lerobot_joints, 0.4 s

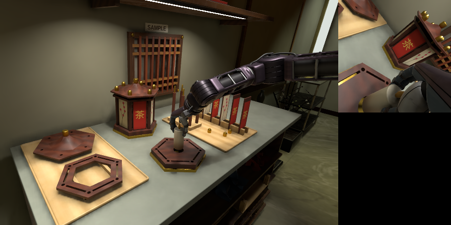R joints 78 19 -98 77 43 -76 83, 607 -74 107, -4 -13 -99, 96 -28 0, 30, tips 13 17 104, 20 61 106, 6 59 105, -8 35 47, -18 35 43. Torso joints 771. Base. Camera 321 520 446, 46 -81 -37, -86 -51 6
{"j1.pos": 78.1, "j2.pos": 19.2, "j3.pos": -98.4, "j4.pos": 76.7, "j5.pos": 42.7, "j6.pos": -76.2, "j7.pos": 82.5, "grip.pos": 38, "thumb_x.pos": 12.7, "thumb_y.pos": 17.0, "thumb_z.pos": 104.3, "index_x.pos": 20.2, "index_y.pos": 60.8, "index_z.pos": 105.6, "middle_x.pos": 5.6, "middle_y.pos": 59.4, "middle_z.pos": 105.3, "ring_x.pos": -8.2, "ring_y.pos": 35.2, "ring_z.pos": 47.3, "little_x.pos": -18.4, "little_y.pos": 34.9, "little_z.pos": 42.6, "t1.pos": 770.6, "forward.pos": 0.0, "left.pos": 0.0, "turn_left.pos": 0.0}

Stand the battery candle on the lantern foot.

{"j1.pos": 77.8, "j2.pos": 19.6, "j3.pos": -98.5, "j4.pos": 77.4, "j5.pos": 41.9, "j6.pos": -75.9, "j7.pos": 83.4, "grip.pos": 19, "thumb_x.pos": 16.7, "thumb_y.pos": 40.0, "thumb_z.pos": 98.3, "index_x.pos": 19.1, "index_y.pos": 47.4, "index_z.pos": 102.5, "middle_x.pos": 5.2, "middle_y.pos": 48.9, "middle_z.pos": 102.0, "ring_x.pos": -8.2, "ring_y.pos": 36.2, "ring_z.pos": 46.3, "little_x.pos": -18.1, "little_y.pos": 34.9, "little_z.pos": 42.5, "t1.pos": 770.6, "forward.pos": 0.0, "left.pos": 0.0, "turn_left.pos": 0.0}
